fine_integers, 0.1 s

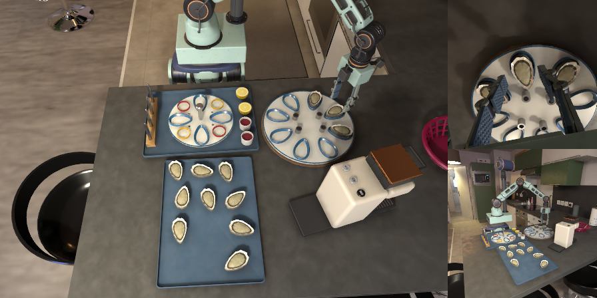R 304 502 91, 0 0 -100, 91 41 0, 60. Base. Camera 1064 61 973, -54 1 -84, 3 100 -1
30353,50179,9087,-17117,-26337,-56,5983,0,0,0

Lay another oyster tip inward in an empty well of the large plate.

30348,49979,7087,-16992,-26423,-56,5982,0,1,0
